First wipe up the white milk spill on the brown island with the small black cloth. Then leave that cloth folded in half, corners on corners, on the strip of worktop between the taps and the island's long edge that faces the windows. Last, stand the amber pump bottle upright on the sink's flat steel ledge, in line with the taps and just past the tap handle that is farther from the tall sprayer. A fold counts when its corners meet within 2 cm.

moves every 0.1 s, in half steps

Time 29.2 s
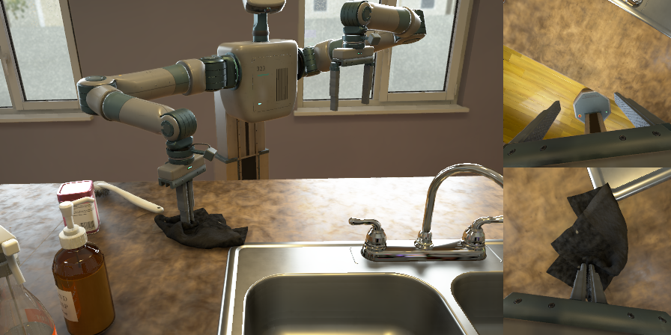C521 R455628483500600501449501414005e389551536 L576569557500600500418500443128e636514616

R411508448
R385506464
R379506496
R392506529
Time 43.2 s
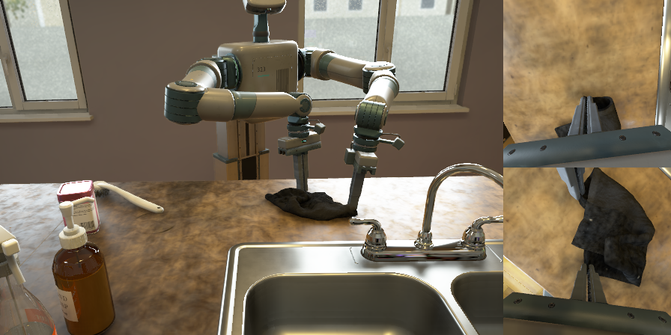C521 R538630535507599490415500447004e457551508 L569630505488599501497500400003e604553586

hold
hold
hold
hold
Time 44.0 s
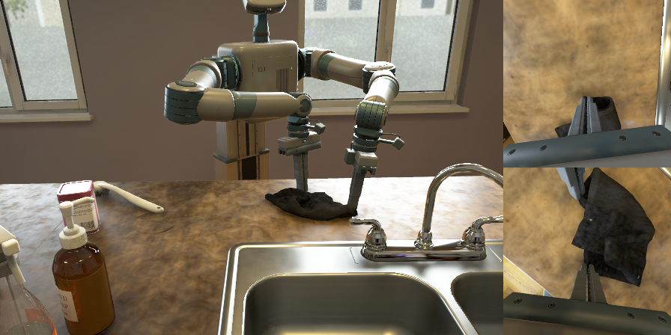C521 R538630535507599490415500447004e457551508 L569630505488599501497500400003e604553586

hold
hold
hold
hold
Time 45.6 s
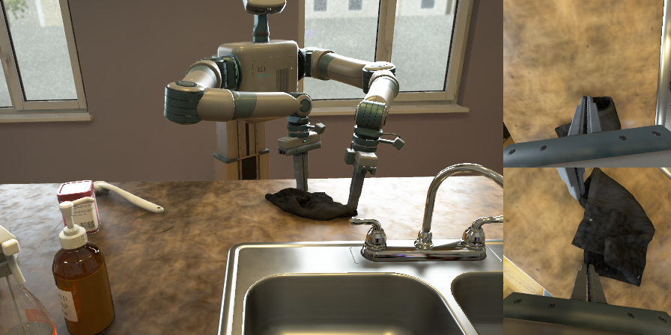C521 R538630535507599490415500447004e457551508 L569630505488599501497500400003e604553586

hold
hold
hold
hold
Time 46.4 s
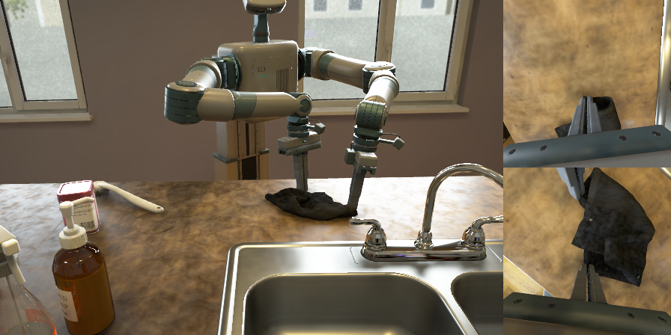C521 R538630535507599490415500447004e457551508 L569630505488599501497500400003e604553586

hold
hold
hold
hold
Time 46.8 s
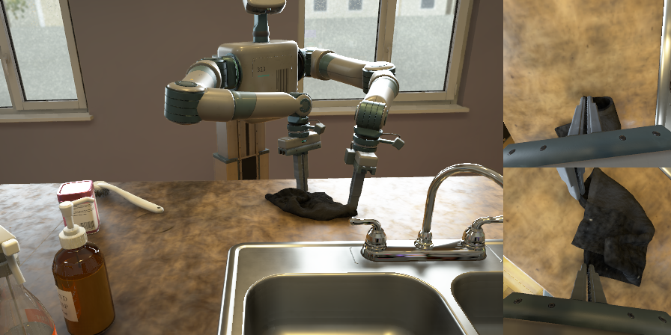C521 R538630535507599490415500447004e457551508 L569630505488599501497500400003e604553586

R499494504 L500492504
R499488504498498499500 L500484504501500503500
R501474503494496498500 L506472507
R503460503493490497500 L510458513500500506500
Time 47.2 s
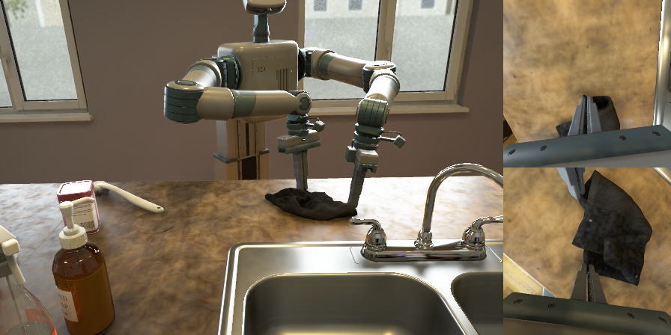C521 R537628535507599489416500446004e456551508 L570628505487599501496501400003e604552586

R505444504491482496500 L522444521495500507500
R507430505488472498500 L535432533491500507500
R507420503485462501500e506450502 L546422541486500508500
R509416504482456502500e503440503 L554416549484500509500
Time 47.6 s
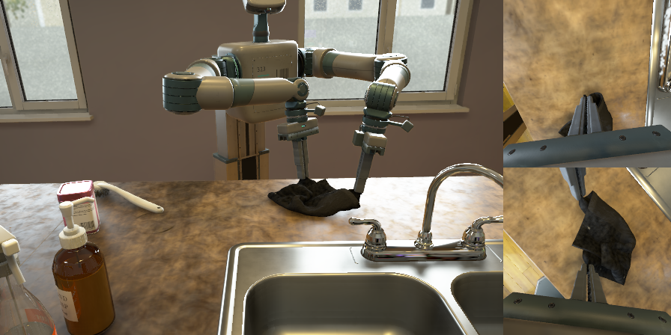C521 R538617535511598483425497434004e456545508 L575617510484599496497495400003e615546592

R512414502480452501500 L557412552482500508500
R510414502480450503500 L558414555480500507500
R510408502481450504500 L555408551480500507500
R510406502483452504500 L550406549480500507500
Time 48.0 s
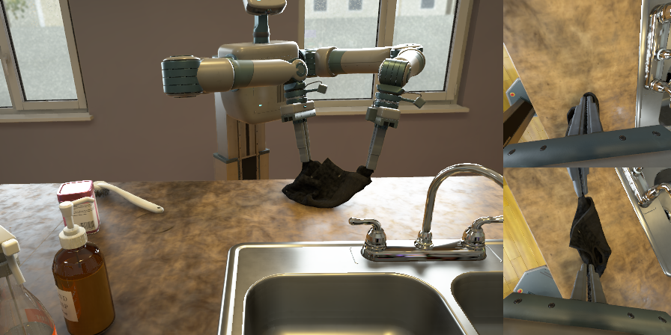C521 R540604535515596476446488417004e456535509 L585603518480597485497484401003e631540604

R510402502487456506500 L545402545481500505500
R511398500489458506500e496438511 L539396543480500503500
R511394498491460507500e495436513 L536392540480500501500
R511390498491462507500 L532390540478500500500
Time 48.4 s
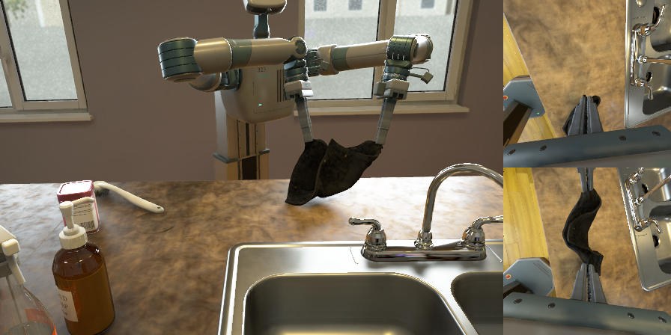C521 R542587534518595474468481407004e456525511 L591587524478594474497473404003e642533617

R511390498491462507500 L530390539478500500500
R511390498493464508500 L529390537478500500500
R511398498493466506500 L528398534481500499500
R509408499493470506500 L524410531483500500500
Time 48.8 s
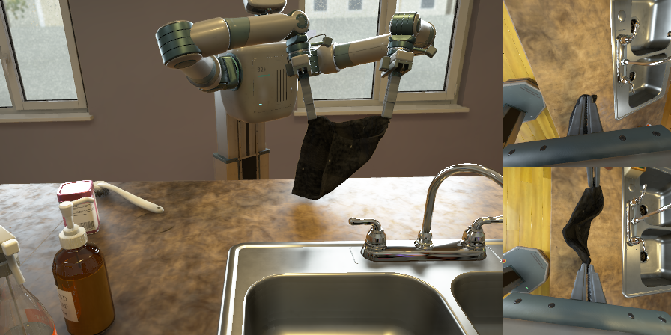C521 R544570533519595474487476404004e455516514 L596570530478591464497462407003e648526627

R507430498494476504500 L517430524
R504450500497484503500 L512450518491500501500e510480525
R502470501497490501500 L505472510
L502486505
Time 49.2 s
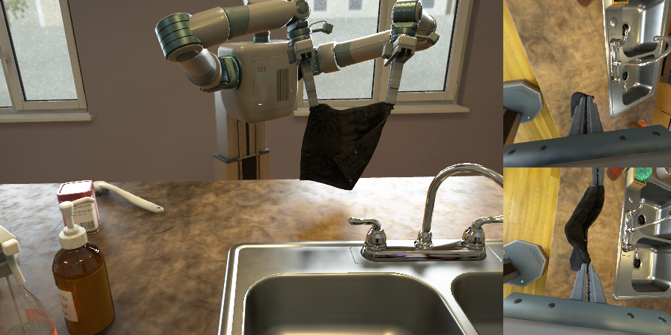C521 R545562533520595474497474403004e455512515 L598562532478589460497458409003e651522633

hold
hold
L499498504498500499500
L499498504
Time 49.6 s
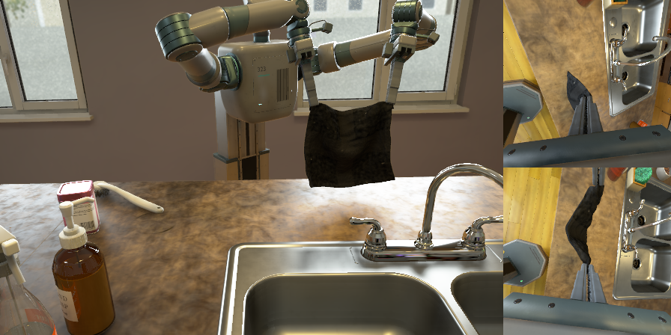C521 R545562533520594474497474403004e455512515 L598562532478589460497458409003e651522633

hold
hold
hold
hold
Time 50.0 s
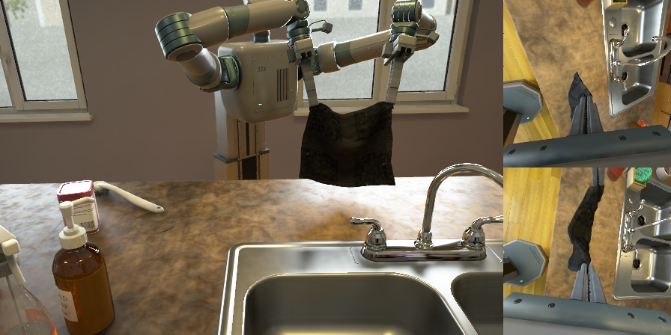C521 R545562533520594474497474403004e455512515 L598562532478589459497458409003e651522633

R497500501 L498498499
hold
hold
hold
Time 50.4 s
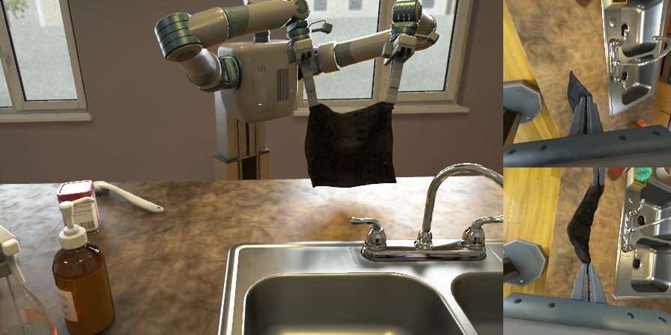C521 R544563533520594474497474403004e455512515 L598562532478589459497458409003e651522633

hold
hold
hold
hold
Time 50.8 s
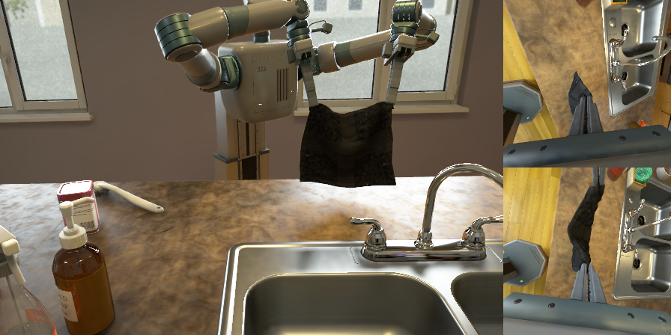C521 R544563533520594474497474403004e455512515 L598562532478589459497458409003e651522633

hold
hold
hold
hold
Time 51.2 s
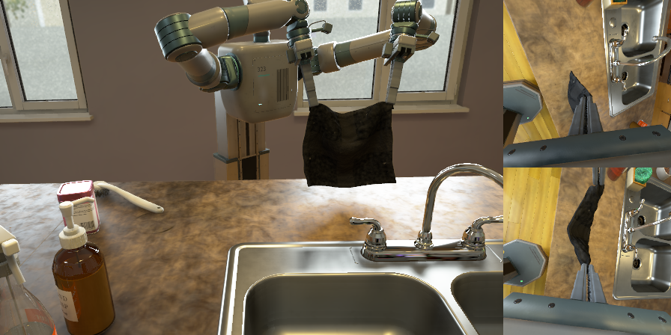C521 R544563533520594474497474403004e455512515 L598562532478589459497458409003e651522633

hold
hold
hold
hold
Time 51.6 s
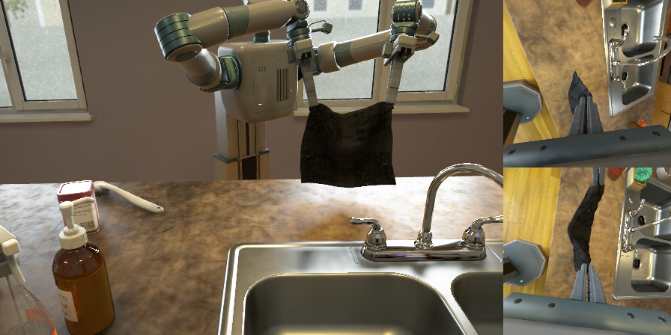C521 R544563533520594474497474403004e455512515 L598562532478589459497458409003e651522633

hold
hold
hold
hold
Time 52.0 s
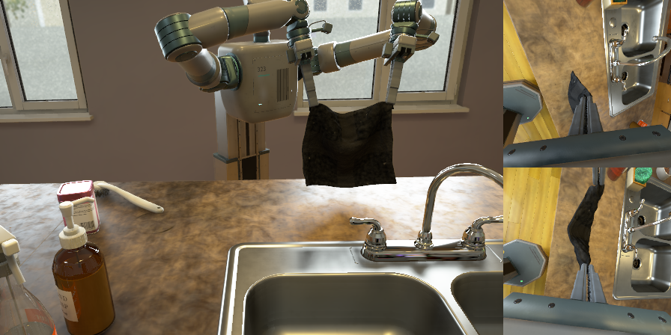C521 R544563533520594474497474403004e455512515 L598562532478589459497458409003e651522633

hold
hold
hold
hold
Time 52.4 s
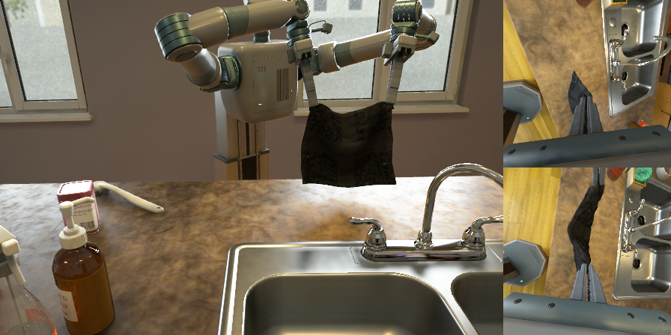C521 R544563533520594474497474403004e455512515 L598562532478589459497458409003e651522633

hold
hold
hold
hold
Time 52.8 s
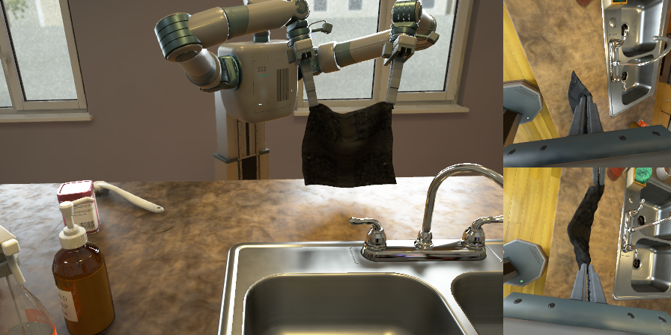C521 R544563533520594474497474403004e455512515 L598562532478589459497458409003e651522633

hold
hold
hold
hold
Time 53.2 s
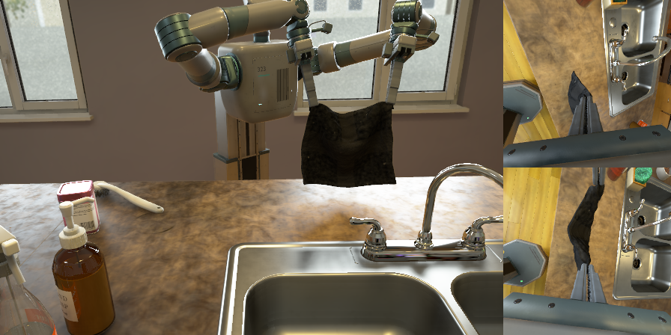C521 R544563533520594474497474403004e455512515 L598562532478589459497458409003e651522633

hold
hold
hold
hold
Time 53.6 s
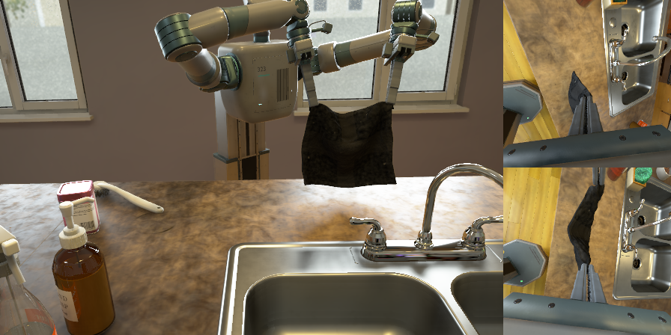C521 R544563533520594474497474403004e455512515 L598562532478589459497458409003e651522633

hold
hold
hold
hold
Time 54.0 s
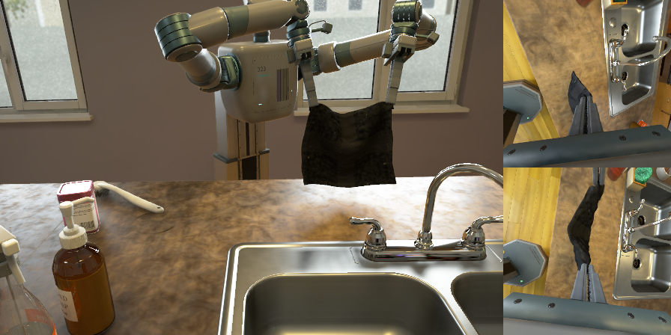C521 R544563533520594474497474403004e455512515 L598562532478589459497458409003e651522633

hold
hold
hold
R497498507 L500498506
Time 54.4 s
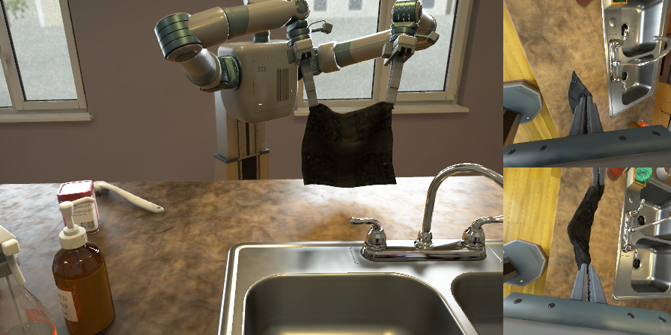C521 R544563533520594474497474403004e455512515 L598562532478589459497458409003e651522633

R496498511 L502498511
R494500521 L505500521
R491502529e503492503 L508502529
R489504539 L511504539
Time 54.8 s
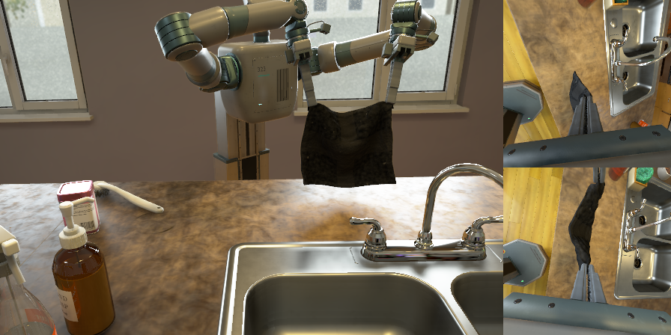C521 R543563536520594474497474403004e455511515 L599563534478589459497458409003e652522635

R487504544 L515504544
R485504544 L515504544
R487504540 L515504540
R490502532 L509504531
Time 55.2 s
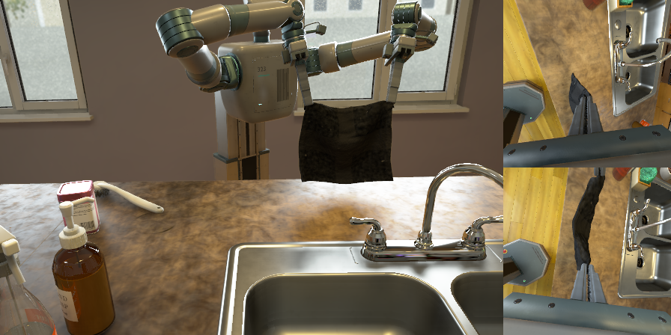C521 R542564542520594474497474404004e456509516 L601564541478589459497457410003e655523641

R493502523 L507502522
R494500515
hold
hold
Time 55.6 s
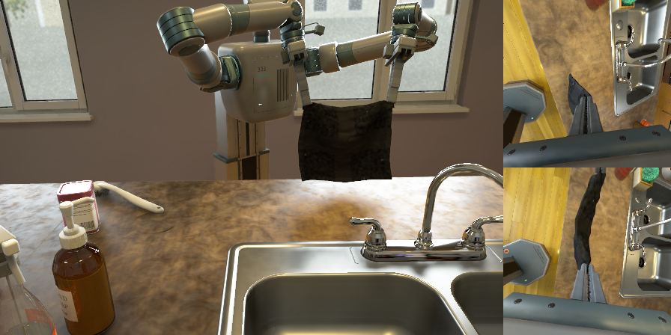C521 R541564544520594474497474403004e457509516 L602564543478589459497458409003e656524643

hold
hold
hold
hold
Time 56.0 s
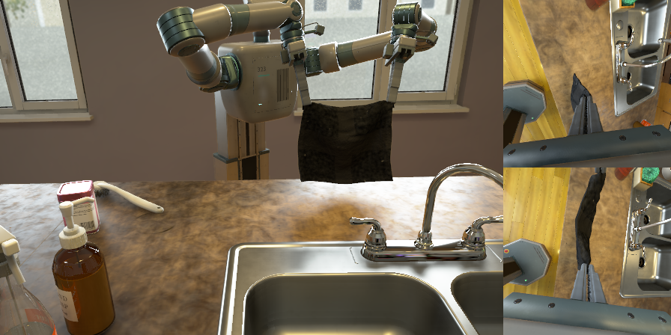C521 R541564544520594474497474403004e457509516 L602564543478589459497458409003e656524643

hold
hold
hold
hold
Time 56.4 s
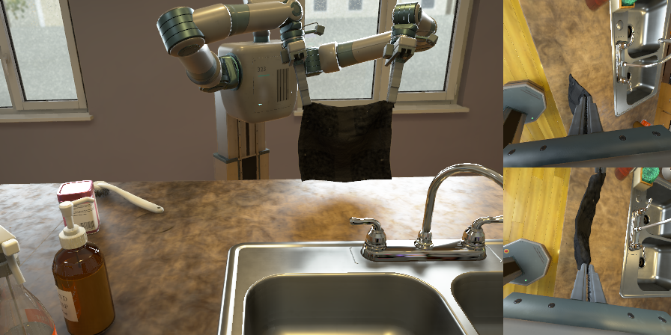C521 R541564544520594474497474403004e457509516 L602564543478589459497458409003e656524643

hold
hold
hold
hold
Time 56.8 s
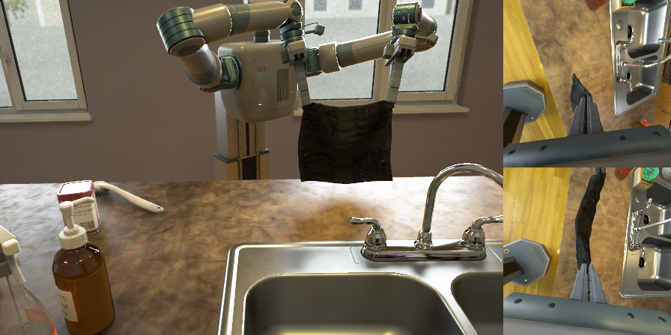C521 R541564544520594474497474403004e457509516 L602564543478589459497458409003e656524643

hold
hold
hold
hold
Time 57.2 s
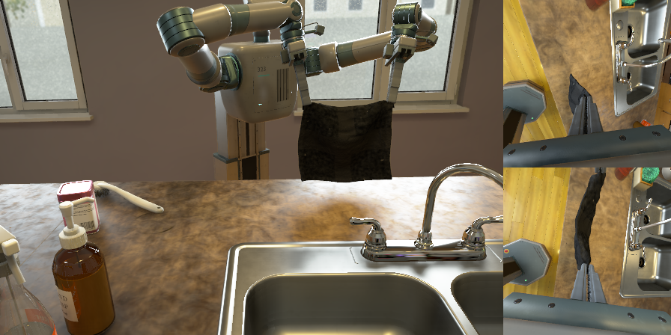C521 R541564544520594474497474403004e457509516 L602564543478589459497458409003e656524643

hold
hold
hold
hold
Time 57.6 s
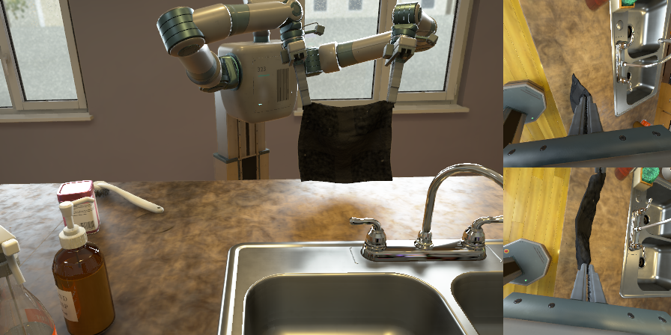C521 R541564544520594474497474403004e457509516 L602564543478589459497458409003e656524643

hold
R499504497 L499504497
R497512490 L500510489
R497524475 L499524476
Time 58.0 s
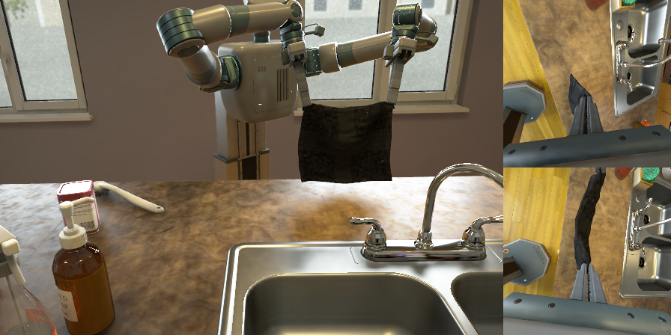C521 R541565543520594474497474403004e456509516 L602565542478589459497458409003e656524643

R494536459 L499534459
R495542442 L499542442
R493544429 L498544428
R495540419e461546489 L497540419
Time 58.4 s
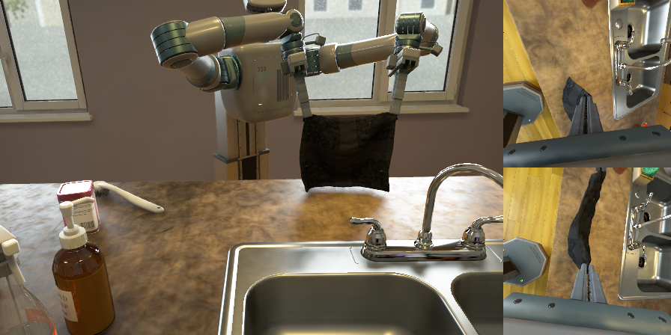C521 R540572534520595474497474403004e452516514 L602572532478589460497458409003e654528636

R495536414 L496536415
R495536412 L497536413
R496540415 L497538413
R498546418 L498548418
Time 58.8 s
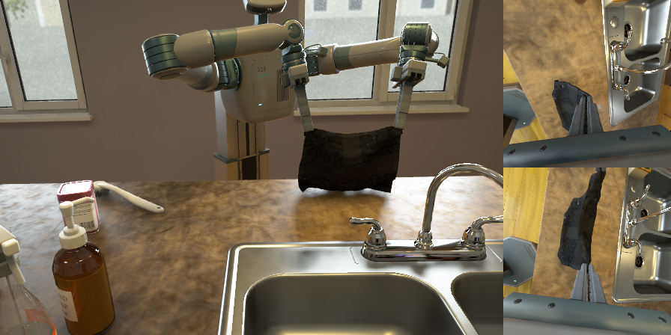C521 R540579520520595475497475403004e446523513 L602578518478589460497458409003e648531625

R496554421 L498554422e459528435
R497558424 L499560425
R498562428 L498562426
R497566430 L499564431
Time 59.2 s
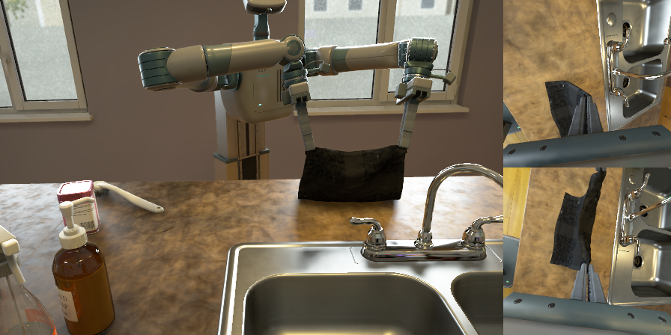C521 R539588507520595475497475403004e442530512 L601588505478589460497458409003e641536615

R498566433 L498566433
R498564439e495534496 L498562439
R499556446 L499556448
R499542459 L501542460
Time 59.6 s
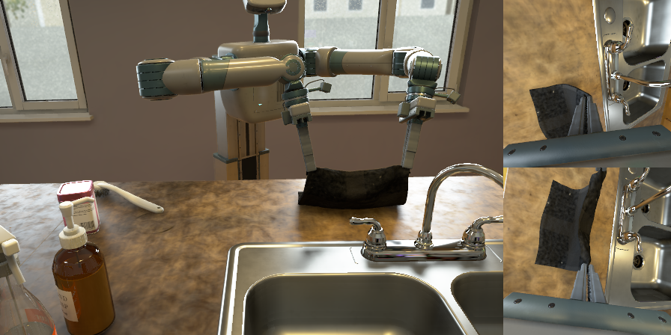C521 R539599496520595475497475403004e440536511 L601598495478589460497458409003e634542607

R499528474 L501530475
R501514487 L501516487
hold
L499500502
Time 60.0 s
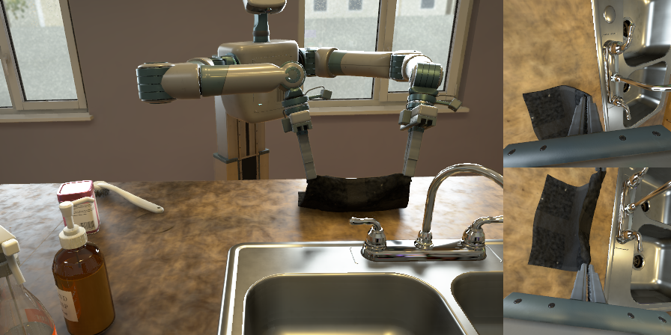C521 R539602494520594474497474403004e440538511 L601601492478589459497458409003e632545604

hold
hold
hold
hold
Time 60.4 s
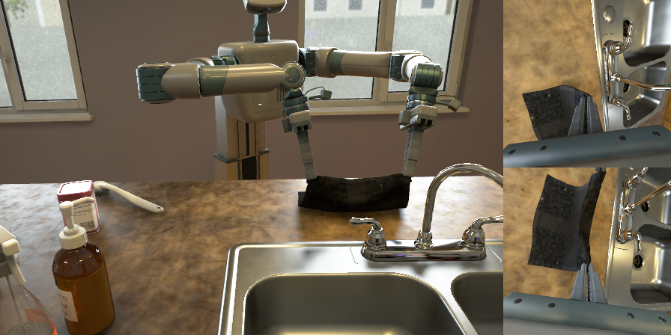C521 R539602493520594474497474403004e440538511 L601601492478589459497458409003e631545604

R500496504
hold
hold
R501502509 L503500510
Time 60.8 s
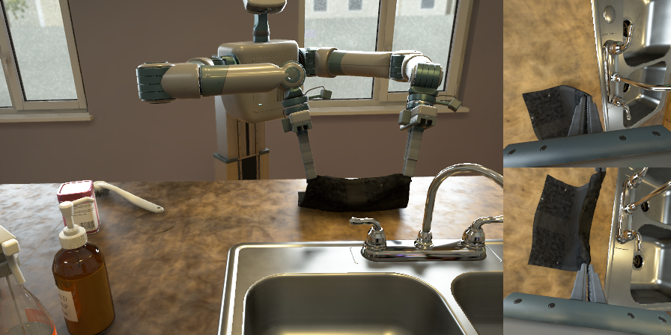C521 R539602494520594474497474403004e440538511 L601601492478589459497458409003e632545604

R501508515 L502506516
R499518530 L504518527
R500526543 L505528538
R500536556 L506538552
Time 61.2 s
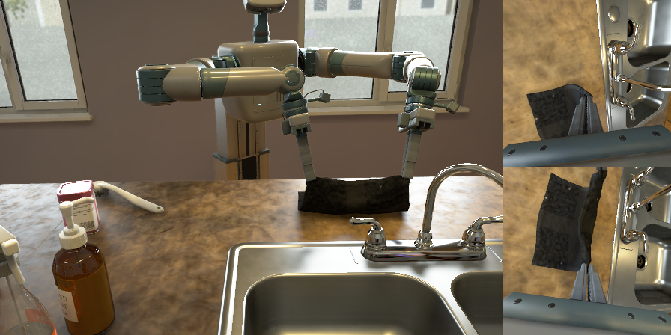C521 R539605498520594474497474403004e440540511 L601605496479589459497458409003e634546606

R499542564 L505542560
R498544572 L506544567
R496544576 L505544571
R496542576 L507542571
